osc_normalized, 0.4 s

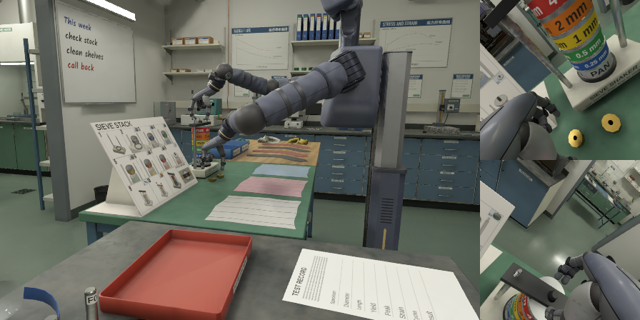R 652 -54 1078, 1 0 -100, 100 -3 1, 44, tips 15 18 124, 24 77 125, 7 77 125, -10 41 59, -22 40 54. L 555 67 884, 0 0 -100, -100 1 0, 46, tips 15 -5 124, 15 -88 125, 6 -44 74, -10 -41 66, -21 -39 59. Base. Camera 117 1311 1150, 25 -95 -18, -97 -25 1

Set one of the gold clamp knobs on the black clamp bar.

[-0.027, -0.014, 0.065, 0.000, 0.000, 0.000, -0.05, 0.000, 0.000, 0.000, 0.000, 0.000, 0.000, 0.000, 0.000, 0.000, 0.000, 0.000, 0.011, -0.001, 0.000, 0.010, 0.001, 0.000, -0.008, 0.000, 0.000, 0.000, 0.26, 0.006, -0.013, 0.000, 0.000, 0.030, 0.003, 0.000, 0.000, 0.000, 0.000, 0.006, 0.003, 0.000, 0.000, 0.000, 0.000, 0.000, 0.000]
